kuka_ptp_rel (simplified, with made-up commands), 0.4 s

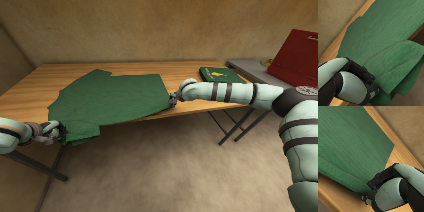R joints 96 71 -86 101 77 -63 83, 634 -239 32, 1 0 -100, 100 0 1, 0, tips 15 36 102, 18 49 105, 6 49 105. L joints 95 89 -88 126 71 -65 93, 531 268 36, 1 0 -100, -100 0 -1, 0, tips 15 -39 101, 18 -51 105, 5 -47 103. Torso joints 136. Base. Head -15 28. Camera 227 -23 446, 69 -23 -69, -25 -97 7

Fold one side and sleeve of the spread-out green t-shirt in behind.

R: PTP_REL {A1 0.37, A2 3.64, A3 -1.09, A4 7.58, A5 -2.00, A6 -1.62, A7 5.18}
R: GRIP(0.0)
L: PTP_REL {A1 -0.95, A2 3.68, A3 0.21, A4 6.56, A5 -1.66, A6 -1.73, A7 3.60}
